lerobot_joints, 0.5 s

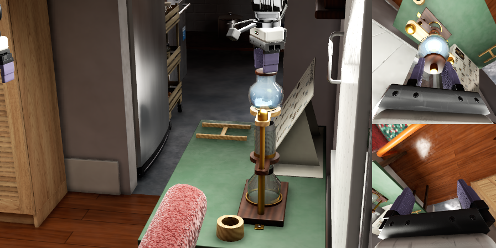R joints 65 11 -74 82 64 -97 67, 537 12 379, 0 0 -100, 0 -100 0, 94. L joints 3 113 -51 95 117 -45 -63, 273 690 404, 0 0 -100, -71 -70 0, 40. Torso joints 538. Base. Camera 1733 1199 845, -83 -42 -36, -44 90 -3
{"right_j1.pos": 64.9, "right_j2.pos": 10.7, "right_j3.pos": -73.6, "right_j4.pos": 82.4, "right_j5.pos": 63.9, "right_j6.pos": -97.1, "right_j7.pos": 66.5, "right_grip.pos": 100, "left_j1.pos": 3.1, "left_j2.pos": 112.6, "left_j3.pos": -50.7, "left_j4.pos": 95.0, "left_j5.pos": 117.2, "left_j6.pos": -44.5, "left_j7.pos": -63.1, "left_grip.pos": 43, "t1.pos": 538.0, "forward.pos": 0.0, "left.pos": 0.0, "turn_left.pos": 0.0}

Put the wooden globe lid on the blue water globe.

{"right_j1.pos": 65.0, "right_j2.pos": 10.7, "right_j3.pos": -73.6, "right_j4.pos": 82.5, "right_j5.pos": 63.9, "right_j6.pos": -97.2, "right_j7.pos": 66.6, "right_grip.pos": 100, "left_j1.pos": 4.4, "left_j2.pos": 116.9, "left_j3.pos": -50.4, "left_j4.pos": 98.1, "left_j5.pos": 119.5, "left_j6.pos": -45.9, "left_j7.pos": -63.0, "left_grip.pos": 43, "t1.pos": 537.1, "forward.pos": 0.0, "left.pos": -0.1, "turn_left.pos": 0.0}
